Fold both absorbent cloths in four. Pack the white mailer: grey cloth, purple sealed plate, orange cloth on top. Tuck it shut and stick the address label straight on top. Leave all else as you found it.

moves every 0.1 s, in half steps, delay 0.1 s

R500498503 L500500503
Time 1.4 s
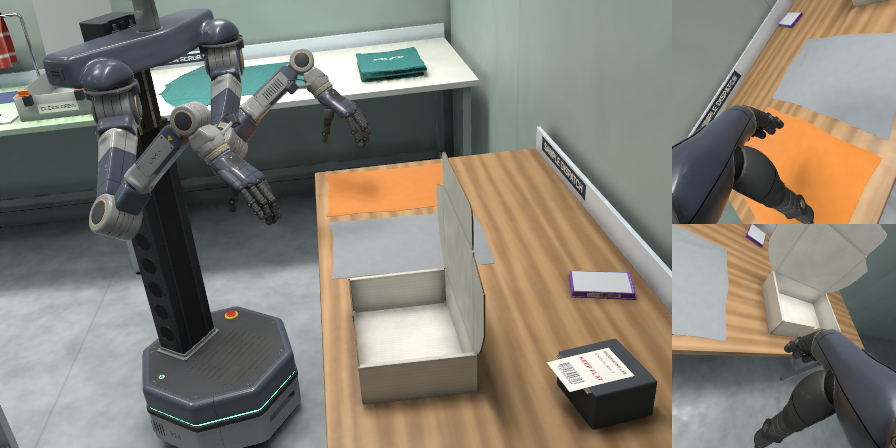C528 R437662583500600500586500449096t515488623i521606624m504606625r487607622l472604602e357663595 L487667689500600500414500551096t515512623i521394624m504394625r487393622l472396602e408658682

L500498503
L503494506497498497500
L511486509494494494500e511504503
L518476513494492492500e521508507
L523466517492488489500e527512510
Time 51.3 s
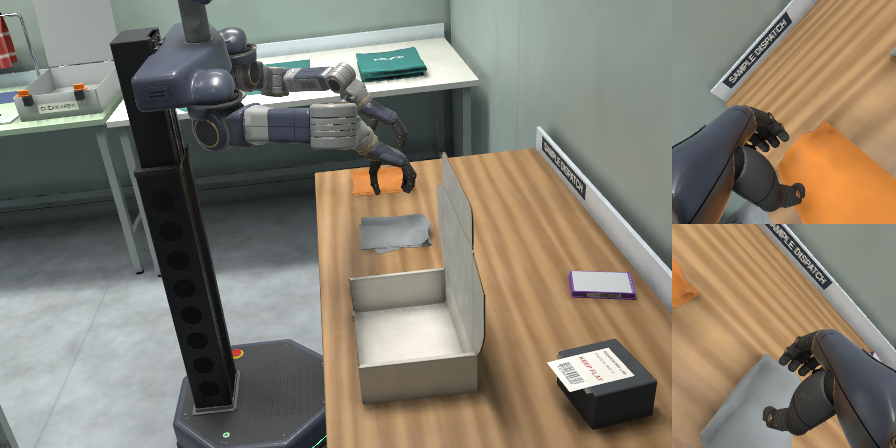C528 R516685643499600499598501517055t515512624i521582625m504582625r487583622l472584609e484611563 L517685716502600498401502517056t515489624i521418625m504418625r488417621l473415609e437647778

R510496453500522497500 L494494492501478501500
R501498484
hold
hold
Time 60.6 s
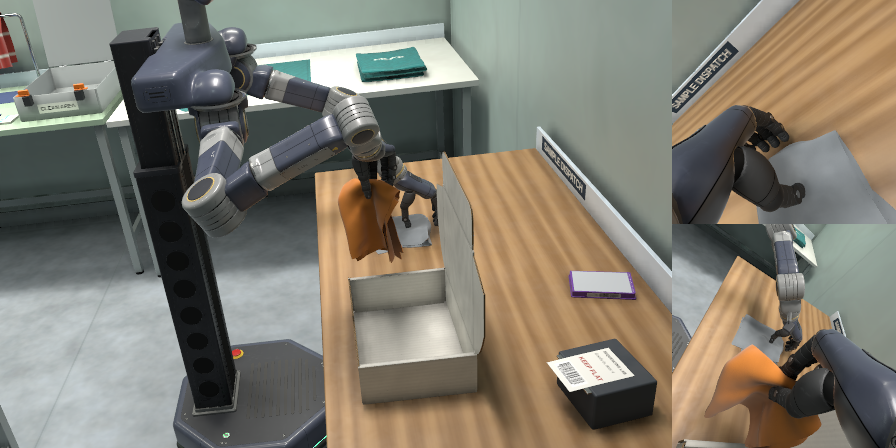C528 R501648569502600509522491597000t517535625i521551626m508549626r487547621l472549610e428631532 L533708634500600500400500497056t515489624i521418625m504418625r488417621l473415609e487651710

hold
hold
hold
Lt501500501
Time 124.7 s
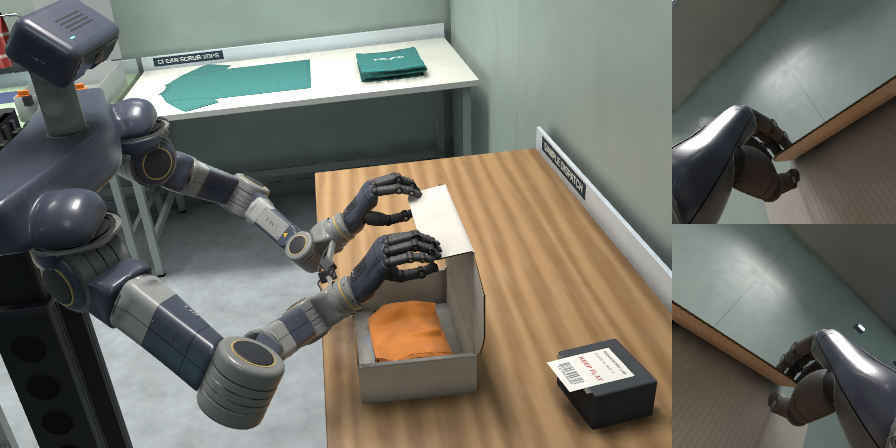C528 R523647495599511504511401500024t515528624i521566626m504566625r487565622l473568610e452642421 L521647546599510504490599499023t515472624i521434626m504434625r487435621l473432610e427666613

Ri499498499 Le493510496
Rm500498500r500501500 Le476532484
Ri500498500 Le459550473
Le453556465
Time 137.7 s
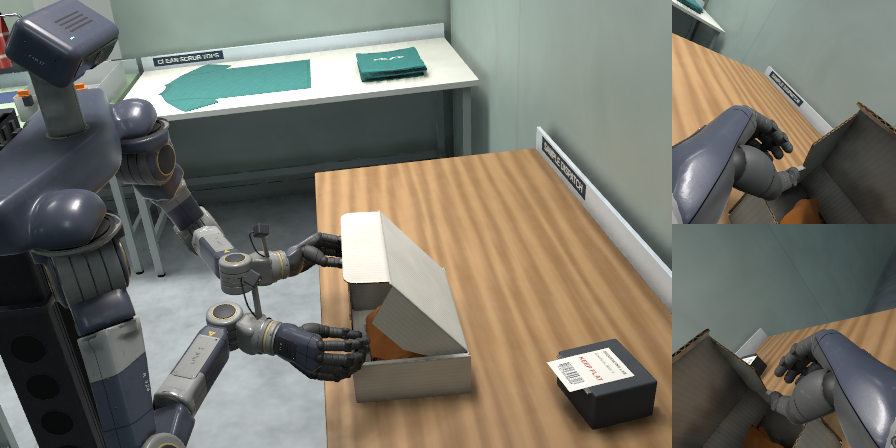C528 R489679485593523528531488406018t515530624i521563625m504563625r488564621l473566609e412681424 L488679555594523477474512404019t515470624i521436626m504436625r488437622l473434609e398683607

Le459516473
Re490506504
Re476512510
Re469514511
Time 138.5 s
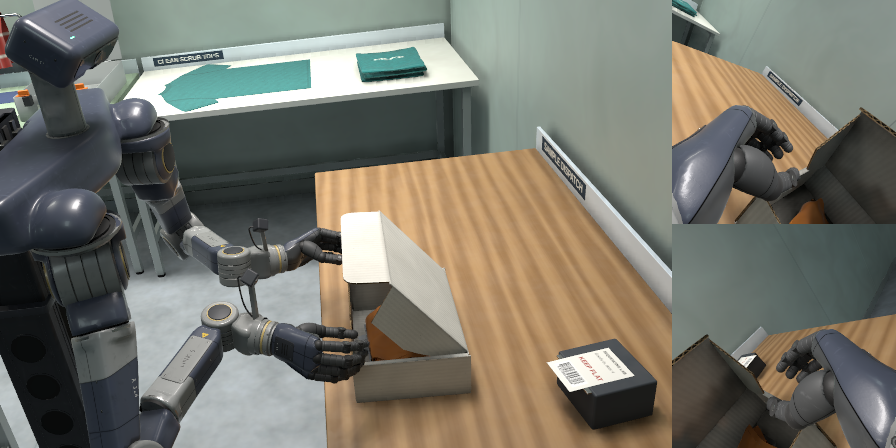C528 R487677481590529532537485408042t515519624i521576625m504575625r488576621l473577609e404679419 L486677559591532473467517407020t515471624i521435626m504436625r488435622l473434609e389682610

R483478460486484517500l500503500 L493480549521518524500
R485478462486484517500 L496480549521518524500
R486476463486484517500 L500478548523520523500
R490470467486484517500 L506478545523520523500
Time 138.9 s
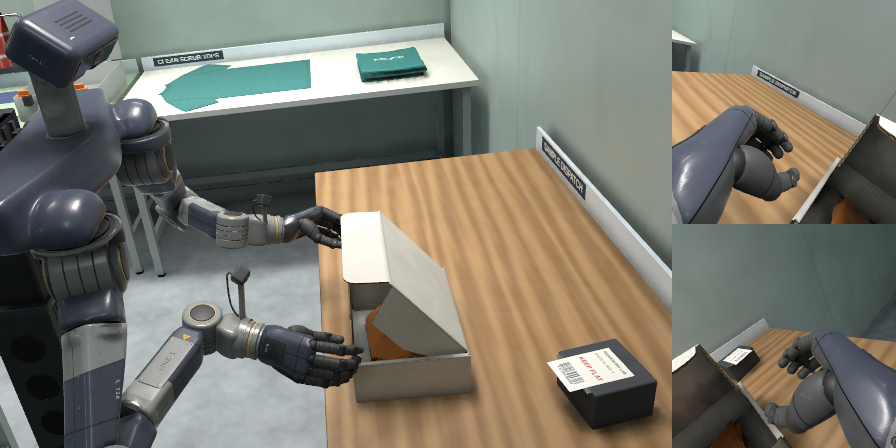C528 R484673474582542538549482415047t515516624i521578625m504578625r487578621l473580609e403670408 L485675568581550469452523415020t515471624i521435626m504436625r488435622l473434609e387673621

R492464475484482516500 L515480538520520523500e513426555
R496456484483480517500 L528480531513522521500e525420551
R501448490482480521500 L540480526508522520500e532414550
R504440499480478523500e541424470 L549480521507524518500e544404544
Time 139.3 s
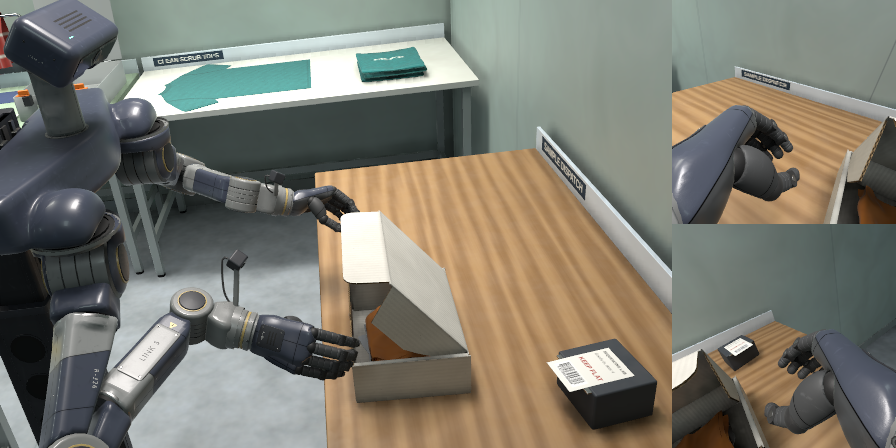C528 R482665469570557543563479425047t515516624i521578625m504578625r487578621l473580609e400655397 L490671576565566464435524428020t515471624i521435626m504436625r488435622l473434609e388657634

R504434507480476523500e554412475 L557478517506526520500e549394535
R506434511482478521500e552404482 L558478516506524520500e555390527
R507436510482478521500 L558480516507524521500
R507438510480478523500 L557482514507524521500
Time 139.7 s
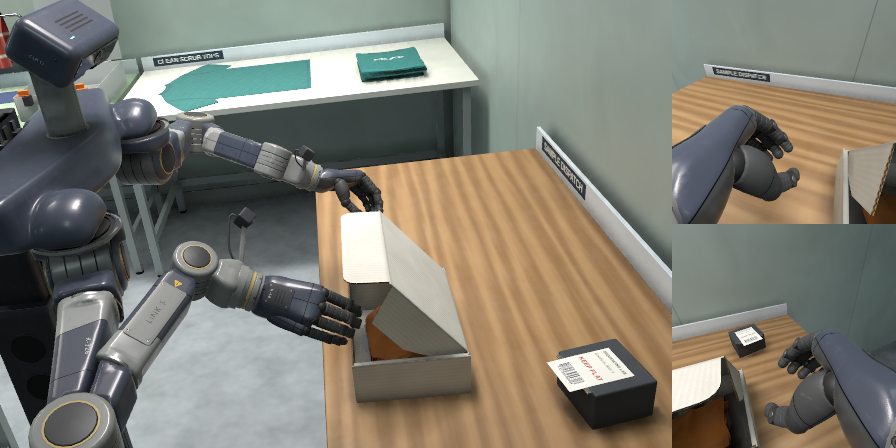C528 R484652471552574543578481440047t515516624i521578625m504578625r487578621l473580609e410636392 L502667579547577457420517443020t515471624i521435626m504435625r488435622l473434609e399634641

R507442516483478523500 L552482510507526518500
R510452524486480520500 L548486506508528514500
R511464528486482517500e547438518 L542490503513528510500e547422476
R511476534489484514500e549446524 L537494500514530506500e538458479
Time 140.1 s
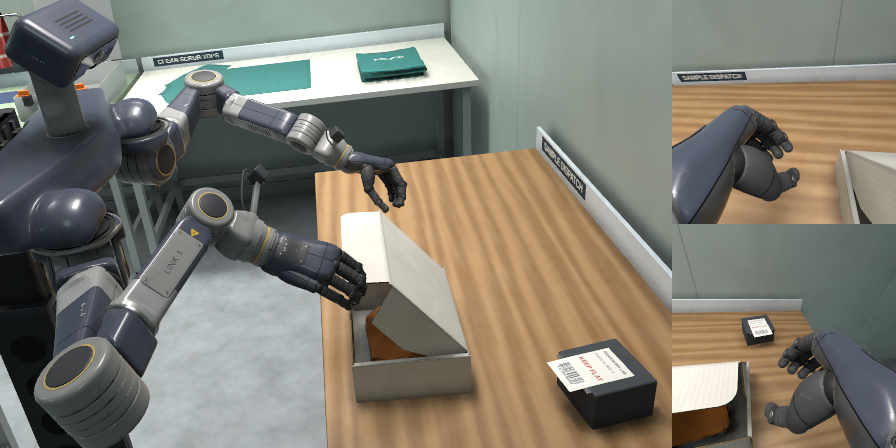C528 R485641474532586539588487455047t515516624i521578625m504578625r487578621l473580609e419618393 L513664581527585455408509461020t515471624i521435626m504435625r488435622l473434609e410611640

R514482537490486513500e555464530 L533498496514532506500e537506486
R515484541489488511500e566486535 L528502492514532506500
R517486542489488511500e569496541 L527504490516534504500
R517490542489486514500e562492543 L528502492516534504500
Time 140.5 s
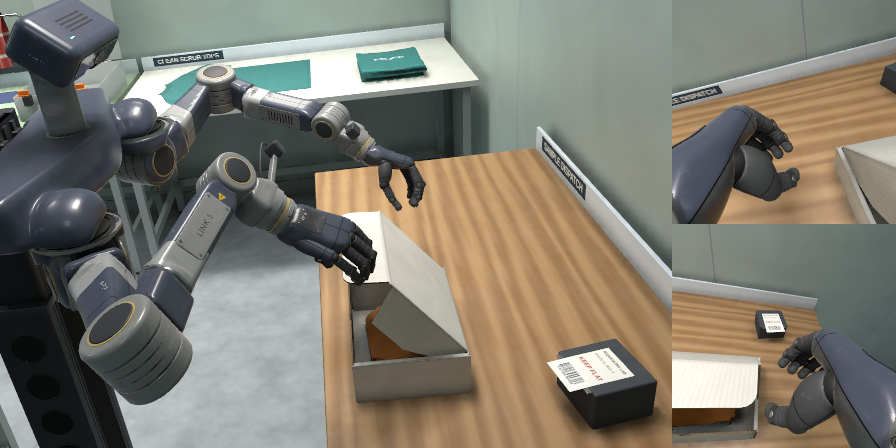C528 R489637484518593533594493467047t515516624i521578625m504578625r487578621l473580609e435609401 L521664580512591461401508489020t515471624i521435626m504435625r488435622l473434609e421609636

R515490541489486514500e556488545 L527502490517534506500
R515488541489488511500e552486547 L528502489517534506500
R514488542489488511500e547480547 L527502487516534504500
R514494542490486513500e540480545 L527504484516534504500
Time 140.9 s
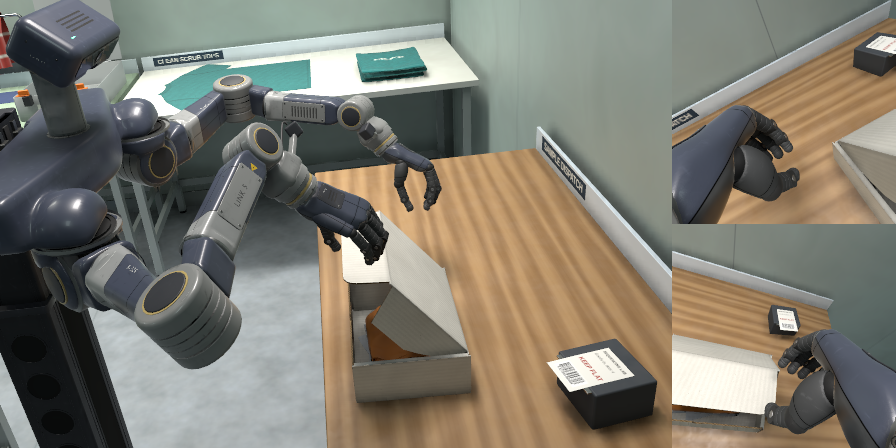C528 R492635493505597526597501477047t515516624i521578625m504578625r487578621l473580609e447605411 L527665578498595470401503515020t515471624i521435626m504435625r488435622l473434609e431614631

R515498544490486513500 L527506479516532501500
R517504545487486513500 L526508472516532496500
R517510548486484514500 L523510469516532493500
R517516551487484516500 L521510465516532493500
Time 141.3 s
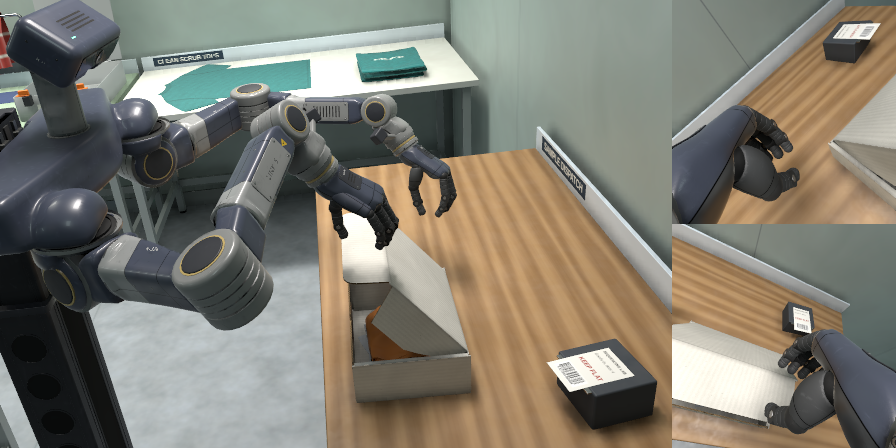C528 R496636503492598516599510488047t515516624i521578625m504578625r487578621l473580609e455602423 L533667573494598483408501539020t515471624i521435626m504435625r488435622l473434609e441617623

R518520552489486514500 L520512460516534490500
R517522551487486513500 L520514458516534490500
R514522548487484513500e527498564 L521514456514532492500
R511526542489486511500e521500555 L520518452513530490500e535508453
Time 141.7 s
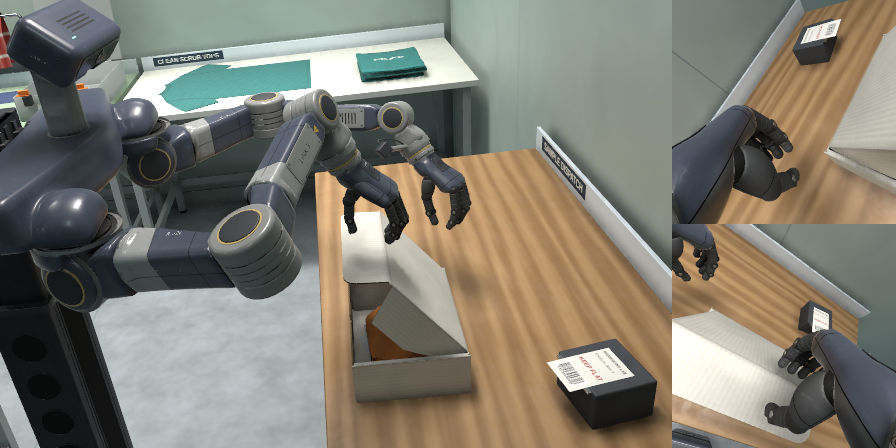C528 R499641513481598506598519496047t515516624i521578625m504578625r487578621l473580609e461602434 L538670566497600494419501559020t515471624i521435626m504435625r488435622l473434609e447620617

R506530531492490506500 L517526446511530489500
R494536520496494496500 L514534441507526484500
R486540508500498486500 L513540436503522483500
R482542501501500482500e501526487 L509542438501520482500
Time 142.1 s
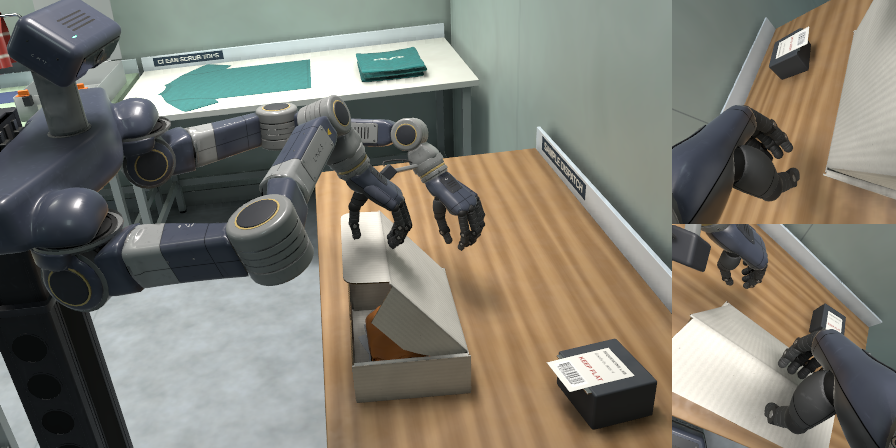C528 R500649519481598500598519502047t515516624i521578625m504578625r487578621l473580609e465604442 L543678552507600500435504576020t515471624i521435626m504435625r488435622l473434609e454625606

R479542499500502477500e501528487 L506542443501516484500
R475540497500500472500e499518487 L503542452500508492500
R473536499500500466500 L497542460500502497500
R470534499501500465500 L494540466
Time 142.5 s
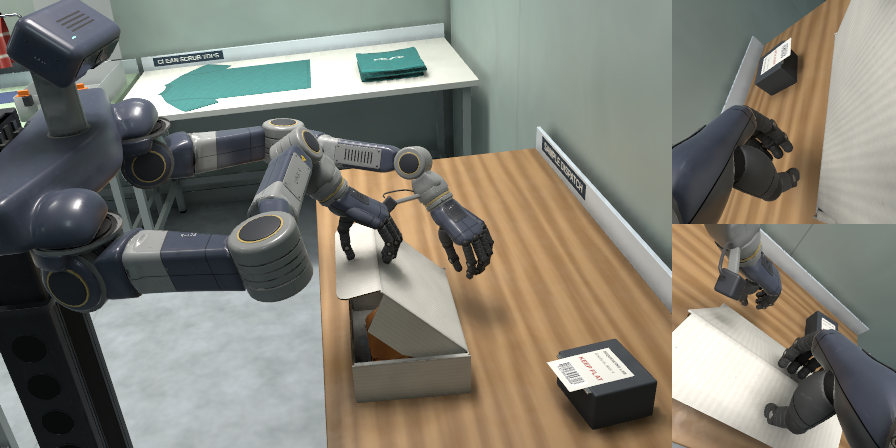C528 R496657519499600500600501502048t515515624i521578625m504578625r487578621l473580609e465608440 L544687542514599500442508581020t515471624i521435626m504435625r488435622l473434609e456630602

R472534500501500465500t500500501 L493538470e507514479
R479532499500500463500 L489536477
R483526500500500466500 L489530483
R490514501501500482500t500501500 L492516491
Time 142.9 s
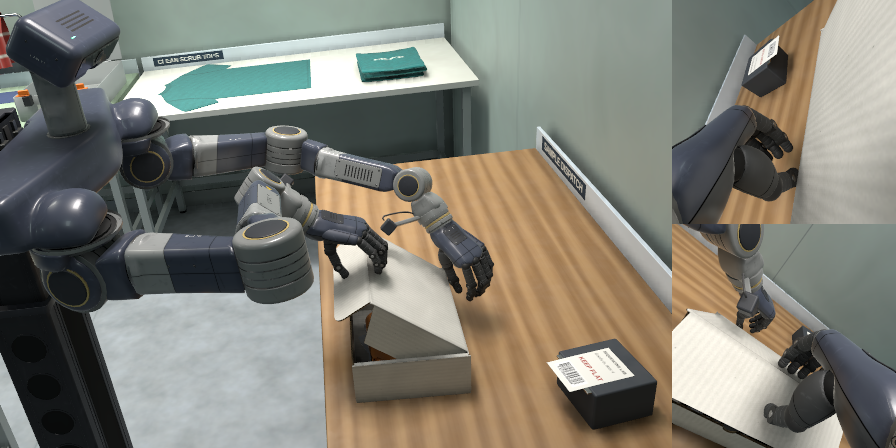C528 R492664519529596500596471502048t515515625i521578625m504578625r487578621l473580609e466610442 L543696536514599500442508581020t514470624i521435626m504435625r488435622l473434609e457635598

R497504500500500494500
hold
Rt501501500 Lt502501501
R499504499499500496500 L496502499
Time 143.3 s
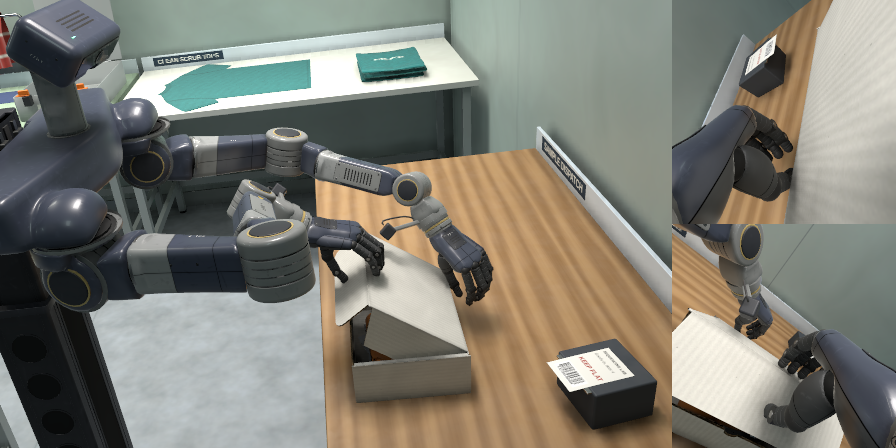C528 R492665519531595501595469502048t515515625i521578625m504578625r487578621l473580609e466611442 L543696536514599500442508581020t513470624i521435626m504435625r488435622l473434609e457635598

R501518499500500483500e504506513 Lt503501501
R503530500501500473500e507514524
R506534500501500476500t500502499
R508536500501500482500 Lt504502500
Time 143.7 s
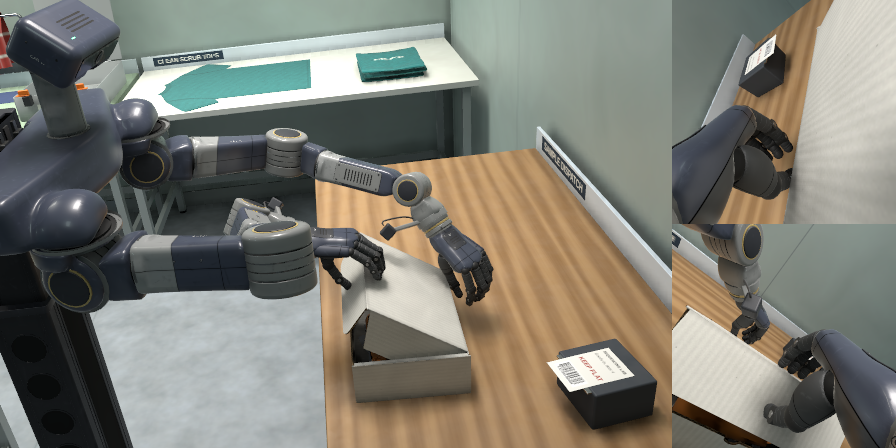C528 R493670519544590501590456502048t515515624i521578625m504578625r487578621l473580609e467613446 L543696536514599500442508581020t513470625i521435626m504435625r488435622l473434609e457635598

R503540500500500480500
R493546499500502475500e510536538 Lt504502500
R484548499500502469500
R483544500500500472500t501503501 Lt504502501
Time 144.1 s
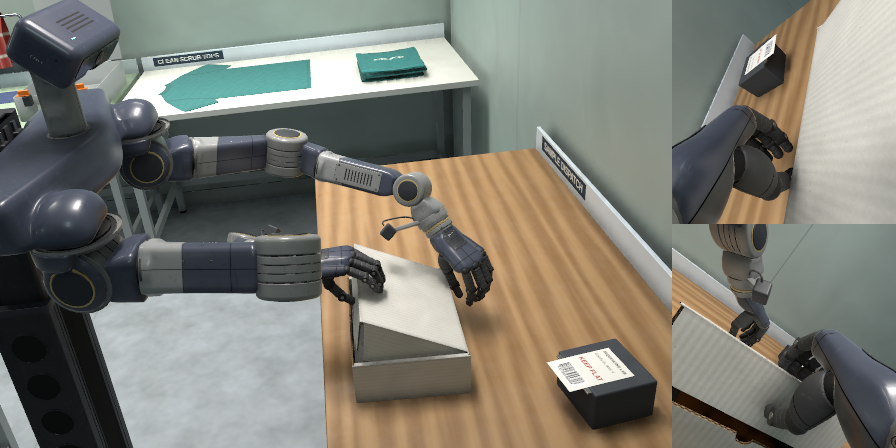C528 R492678519559580501580441501048t515515624i521578625m504578625r487578621l473580609e469621454 L543696536514599500442508581019t514470624i521435626m504435625r488435622l473434609e457635598

R486530500500500492500 Lt505503501
R487514499500500511500
R492502497500500525500m500499500
R493498499499500533500r500496500l500496500e497478466
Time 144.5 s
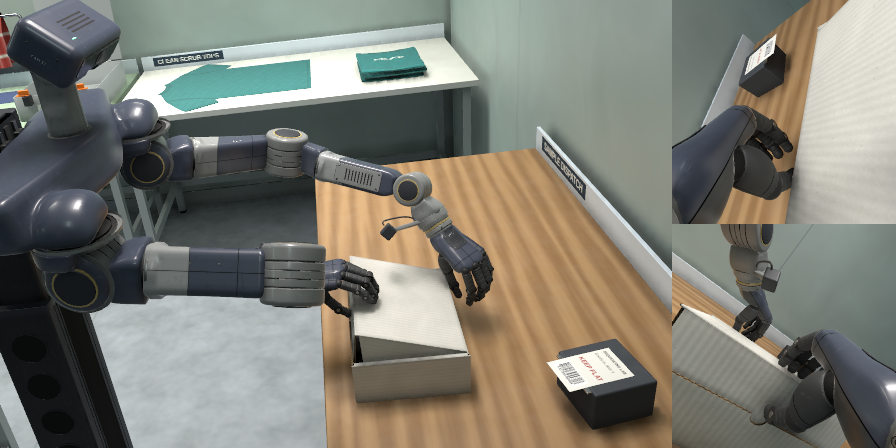C528 R490682519558581501581442501050t515515625i521579625m504580625r487578621l473580609e469625455 L543696536514599500442508581021t516471625i521435626m504435625r488435622l473434609e457635598

R492498500499500535500t500506499i500496500
R492504500500500534500t500499500i500499500r500500501l500501500 Lt501501500
R490514499500500534500i500499500r500503500 Lt499500500
R490524499500500534500m500497500e494500477 Lt497499500
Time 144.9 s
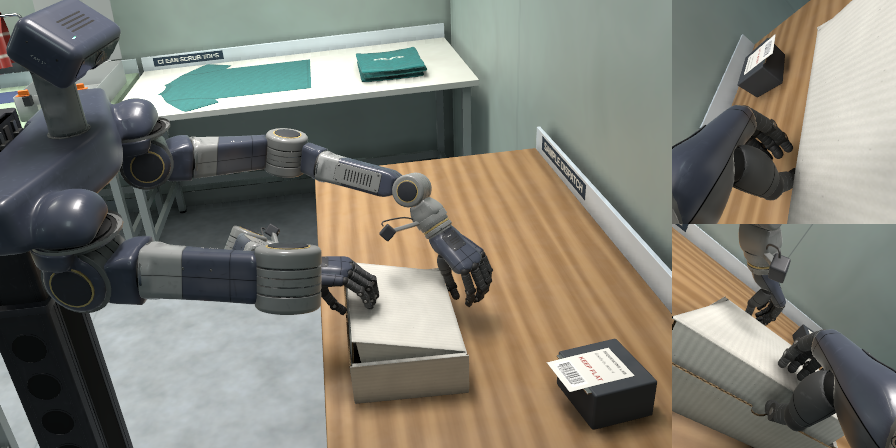C528 R488683519536593500593464501046t515518624i521578625m504580626r487576622l472578609e468622448 L542697536514599500442508581022t518472625i521435626m504435625r488435622l473434609e456635598

R490534499500500531500e496504479
R492534500500498528500m500495500e494512486
R494520500m500495499e497506492
Re499504496
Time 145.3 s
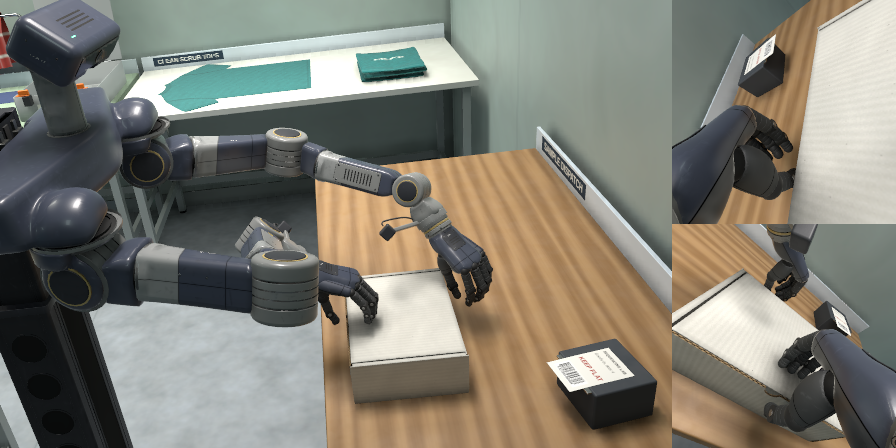C528 R486690519514599500599486502047t515516625i521578625m504578625r487578621l472580609e467623444 L542697536514599500442508581021t516471625i521435626m504435625r488435622l473434609e456635598

hold
hold
R493470496t500505499i500495500m500495500r500495500l500494500 L503456517t499504500i500495500m500495500r500495500l500495500
R494444489t500505500 L507418533500502500500
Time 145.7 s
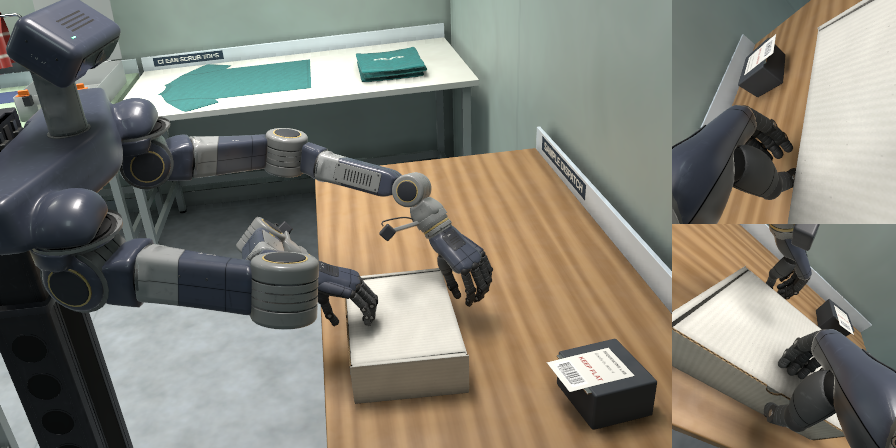C528 R485688518514599500599486502043t515517625i521576625m504574625r487577622l472578609e467622443 L543693537514599500442508581023t515472625i521434626m504434625r488434622l473432609e456634599

R513448479500500494500t500505500i500495500m500496501r500495500l500494500e492466469 L501418533501504501500e500460514
R537466466501498487500t500504500i500495500m500497500r500495500l500497500e485470456 L487442521500508503500e499468513
R564482453501494482500t500502500i500499500m501500500l500498500e476482439 L477464511501512504500
R584494445503494477500t500506499i500497500m500498500r500498500e470490431 L469480503501514504500
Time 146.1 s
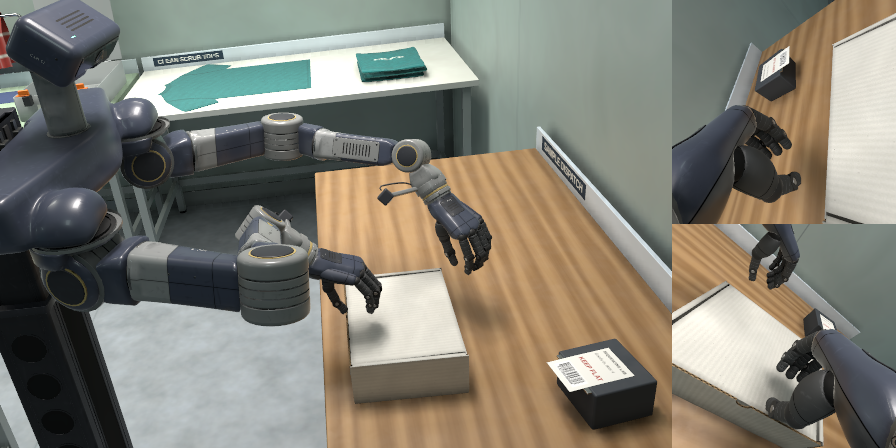C528 R493680512522598501597478504032t516523624i521570625m504570625r488570622l472572609e463616434 L541680543513599500446507584030t515475625i521430626m504431625r488430622l473429609e455627603

R591498441503494477500t500501500i500499500m500500501e469496441 L465488501501514504500
R589500442503494477500t500505499i500496499m500498500e469502443 L463486503501516504500
R589502442504494476500t499499500i499500500m500500499e469514449 L463488503500516506500
R589502442503494475500i500501500m500500499e470518453 L465488501500514506500
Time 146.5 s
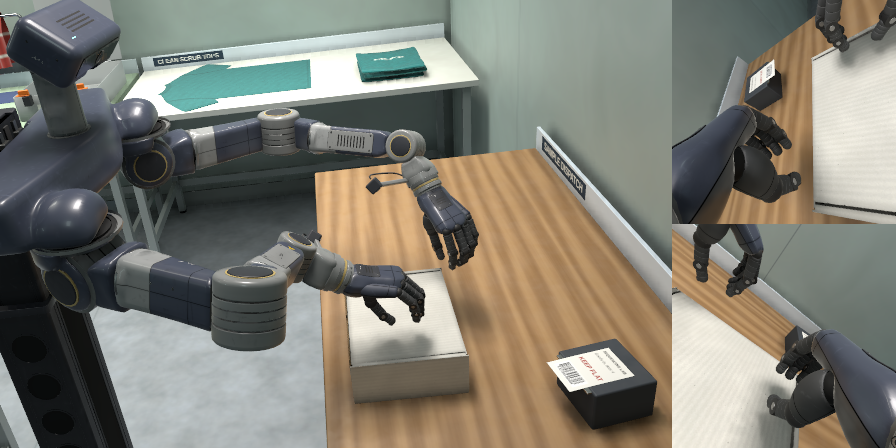C528 R514680499538592505592462508027t515527624i521568625m504568625r488570622l472572609e456616421 L534677543509600499456505590030t515475625i521430626m504431625r488430622l473429609e453626607

R591500441503494475500m500501500e475522463 L465488501500514506500
R591500444504494476500 L465488504501516504500
R589502445504494476500e479542476 L465488501501516504500
R586508445503494475500e480550480 L466490503501514507500
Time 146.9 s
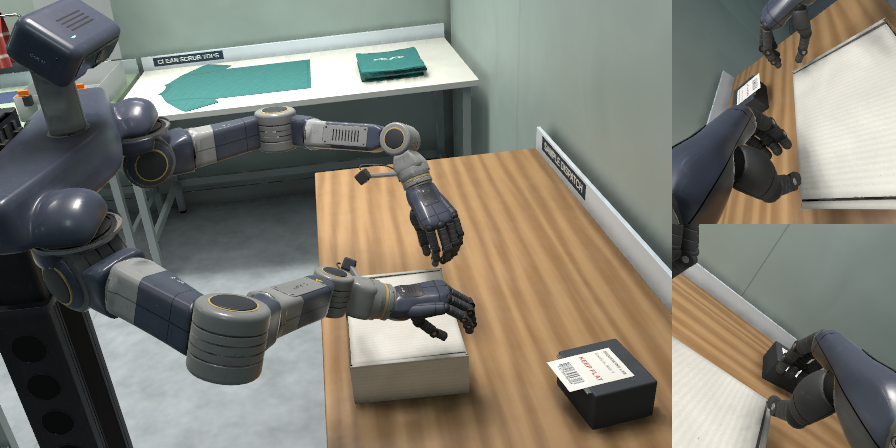C528 R532680488552585508585448510030t515525624i521569625m504569625r488570621l472572609e452620415 L527675544506600499466503594030t515475625i521430626m504431625r488430622l473429609e452625609

R579514449504494476500e483562489 L469488503501514507500
R574522455504494479500 L472488503501512504500
R567532459503496483500 L473490501500510503500
R558540462501496484500 L476492501500510503500
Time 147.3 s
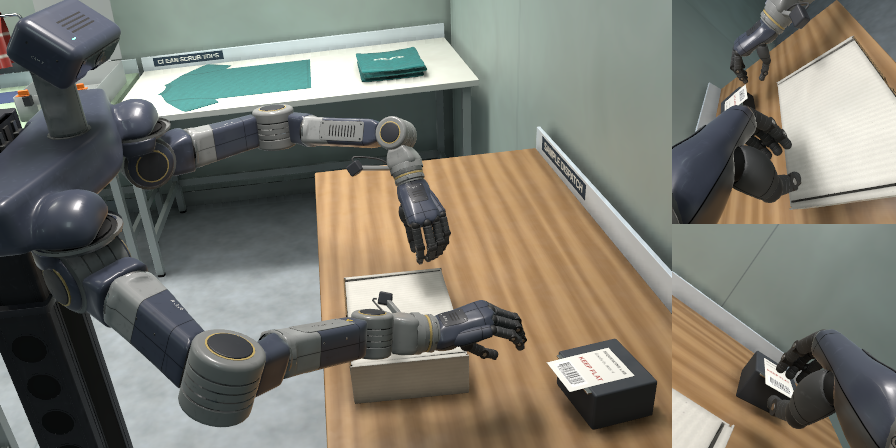C528 R551683477564576512575435513030t515525624i521570625m504569625r488570622l472572609e448632413 L521673544503600500475501597030t515475625i521430626m504431625r488430622l473429609e451625611

R551540469503496486500e486590528 L477494503500508503500
R544540473503498486500e493572535 L482494501500506503500
R531532480501498490500e499552533 L484496501500506503500
R511518492e500528520
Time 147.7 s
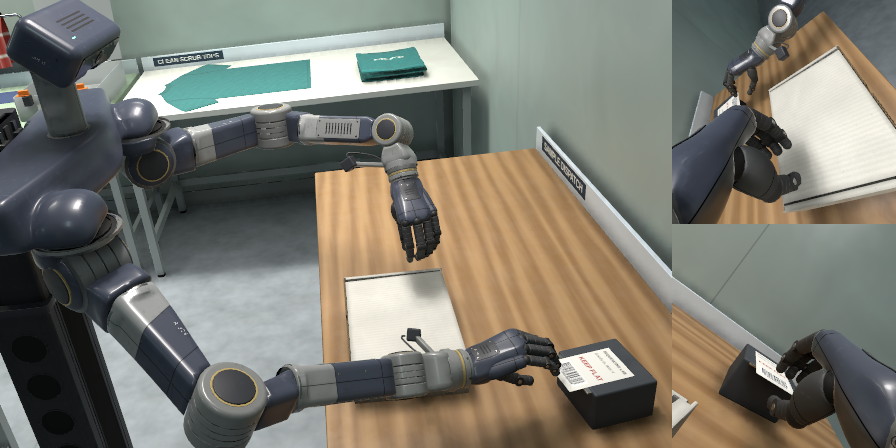C528 R562692470571569515567428514030t515525624i521570625m504569625r488570621l472572609e446649417 L517672544500600500480500598030t515475625i521430626m504431625r488430622l473429609e450625613

hold
R497496503 L497498500
hold
R504498501
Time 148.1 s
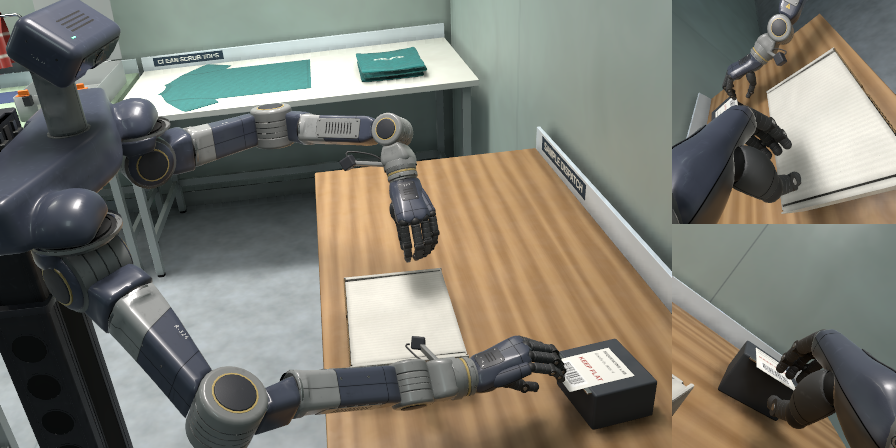C528 R563693469571568515567427514030t515525624i521570625m504569625r488570621l472572609e445653419 L516672544500600500481500598030t515475625i521430626m504431625r488430622l473429609e450625613

R517500503
R528500506
R531500506
R524498504
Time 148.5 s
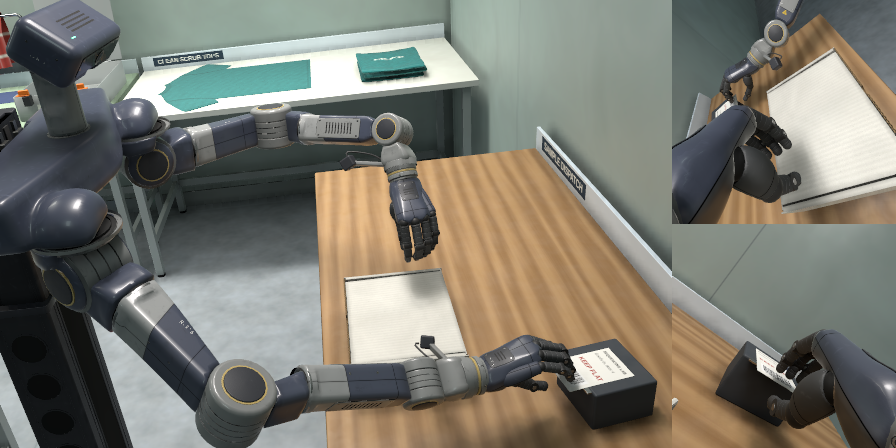C528 R568694470571568515567427514030t515525624i521570625m504569625r488570621l472572609e448653423 L516672544500600500481500598030t515475625i521430626m504431625r488430622l473429609e450625613

R510498501
hold
hold
hold
hold
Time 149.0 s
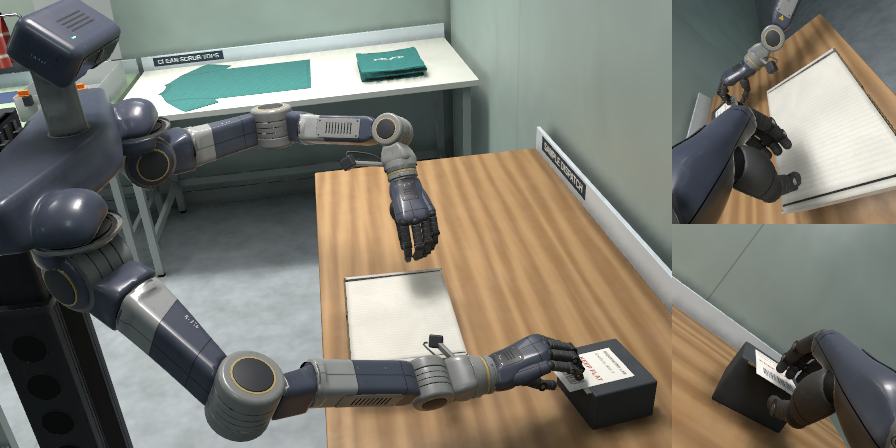C528 R570694470571568515567427514030t515525624i521570625m504569625r488570621l472572609e451652426 L516672544500600500481500598030t515475625i521430626m504431625r488430622l473429609e450625613

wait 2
R496496501
hold
R496498501
hold
Rt500502500i500498500m500497500r500497500l500496500
Rt500504500i500496500m500496500r500495500l500495500
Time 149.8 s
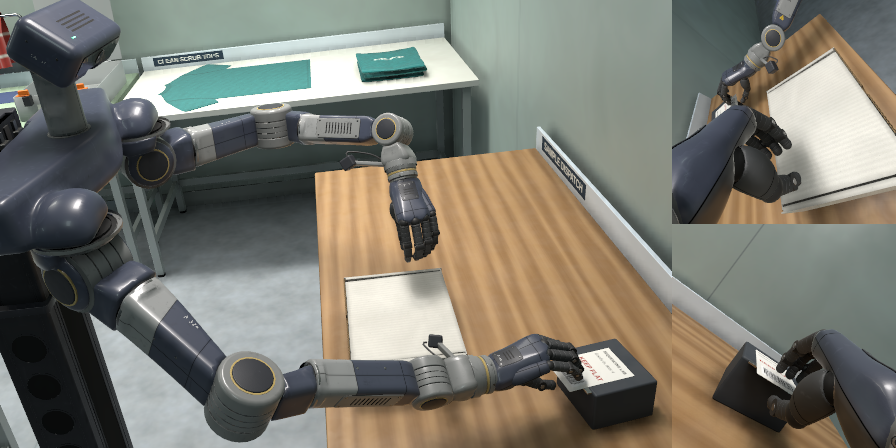C528 R570694470571568515567427514030t515525624i521569625m504569625r488569621l472572609e450652425 L516672544500600500481500598030t515475625i521430626m504431625r488430622l473429609e450625613

Rm500496500r500495500l500495500
Rt500503500i500496500m500496500r500495500l500495500
Rt500503500i500496500m500496500r500495500l500495500
Rt500503500i500496500m500496500r500495500l500495500
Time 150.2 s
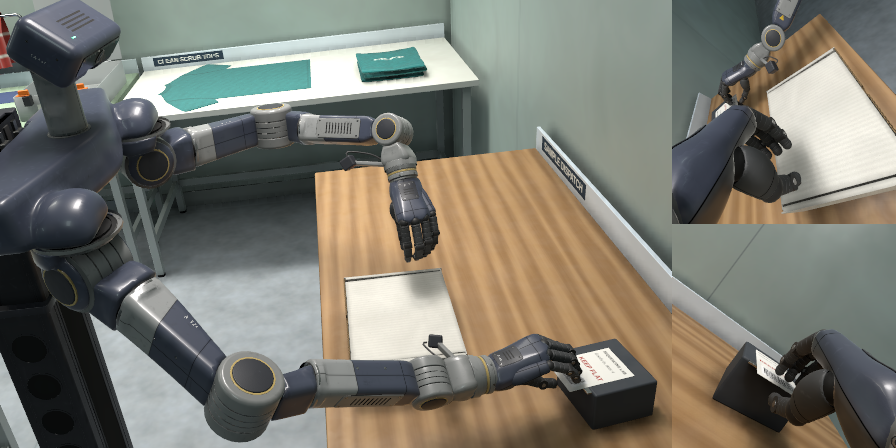C528 R570694470571568515567427514020t515529624i521565625m504564625r488563622l472565609e450652425 L516672544500600500481500598030t515475625i521430626m504431625r488430622l473429609e450625613

Rt500503500i500496500m500495500r500495500l500495500
Rt500503500i500496500m500495500r500495500l500495500
Rt500504500i500496500m500495500r500495500l501495500
Rt500504500i500495500m500495500r500495500l501495500
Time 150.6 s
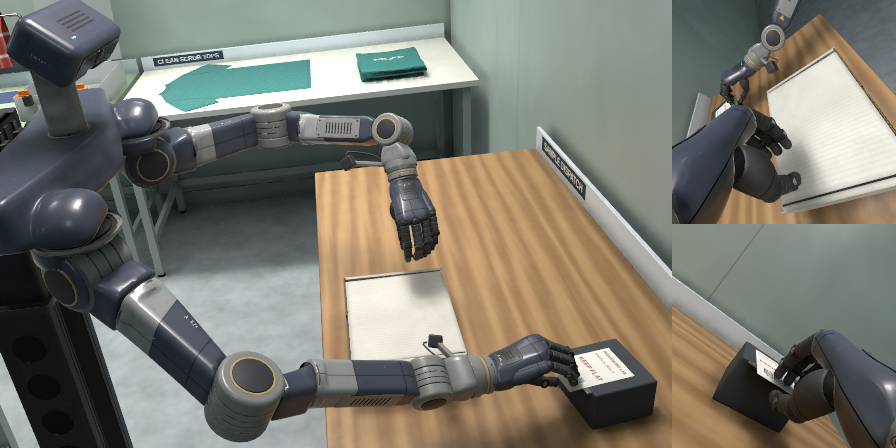C528 R570694470571568515567427514011t515533624i521559625m504558625r487556622l472558609e450652425 L516672544500600500481500598030t515475625i521430626m504431625r488430622l473429609e450625613

Rt500504500i500495500m500501500r500495500l500495500
Rt500504500i500495500l500497500
Rt499500500r500499500
Rt500503499i500498499m500497500r500498499l500499500
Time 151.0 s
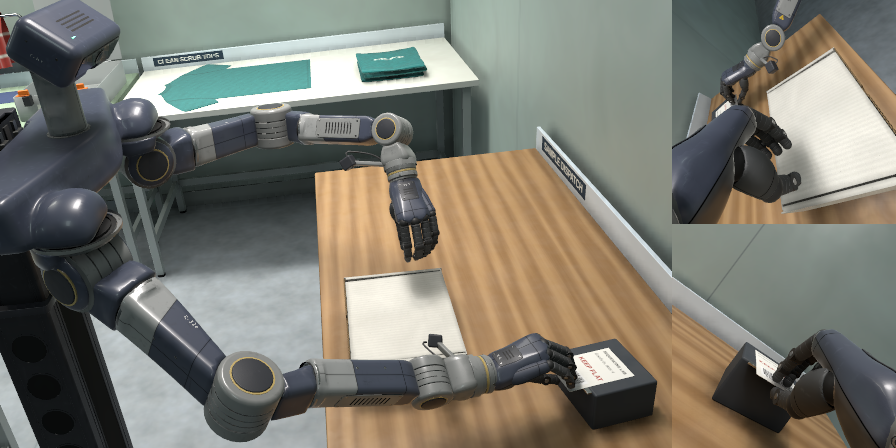C528 R570693470572568515567427514006t515536625i521555626m504558625r487552622l472553609e450652425 L516672544500600500481500598030t515475625i521430626m504431625r488430622l473429609e450625613

Rt500504499
Rt501505499m500496499l500499500
R497496500i499498499
R499478501500498500500
